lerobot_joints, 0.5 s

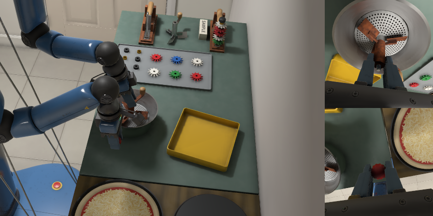R joints -16 1 118 0 -112 -163, 431 -114 153, 11 3 -99, -1 -100 -3, 27. L joints -25 -6 115 -12 -93 34, 438 101 114, 33 7 -94, -20 98 0, 22. Torso joints 804. Base. Camera 622 -952 1217, -5 69 -73, 99 14 6
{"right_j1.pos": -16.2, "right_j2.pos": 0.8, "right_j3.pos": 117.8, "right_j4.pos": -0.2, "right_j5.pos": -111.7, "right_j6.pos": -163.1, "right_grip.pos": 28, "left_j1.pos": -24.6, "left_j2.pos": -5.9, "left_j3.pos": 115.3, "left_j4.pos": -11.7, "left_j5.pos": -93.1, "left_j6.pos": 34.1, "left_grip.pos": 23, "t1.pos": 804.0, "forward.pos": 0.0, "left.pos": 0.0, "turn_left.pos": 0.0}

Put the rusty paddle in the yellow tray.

{"right_j1.pos": -16.2, "right_j2.pos": 0.7, "right_j3.pos": 117.8, "right_j4.pos": -0.2, "right_j5.pos": -111.7, "right_j6.pos": -163.1, "right_grip.pos": 23, "left_j1.pos": -24.7, "left_j2.pos": -5.4, "left_j3.pos": 117.1, "left_j4.pos": -11.7, "left_j5.pos": -95.3, "left_j6.pos": 33.7, "left_grip.pos": 0, "t1.pos": 804.1, "forward.pos": -0.1, "left.pos": 0.2, "turn_left.pos": 0.0}
